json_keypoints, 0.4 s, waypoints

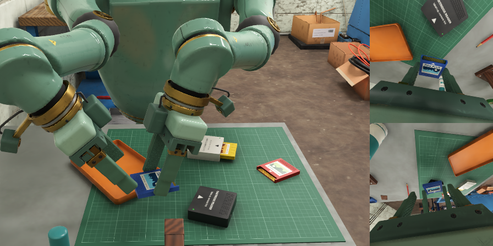R 658 -135 927, -10 56 -82, -98 -18 0, 79. L 645 -81 897, 6 -35 -94, 99 17 0, 56. Camera 1169 -130 1254, -88 16 -45, 18 98 1
{"right": {"points": [670.1, -202.9, 1025.3, 706.7, -126.8, 926.7, 609.2, -144.1, 927.0]}, "left": {"points": [638.2, -39.6, 1009.4, 682.5, -74.8, 897.0, 607.8, -87.4, 897.0]}}

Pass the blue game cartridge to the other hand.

{"right": {"points": [662.5, -177.7, 989.9, 699.0, -101.6, 891.3, 601.5, -118.9, 891.5]}, "left": {"points": [638.3, -39.1, 1009.2, 677.8, -75.1, 896.8, 613.0, -86.2, 896.9]}}
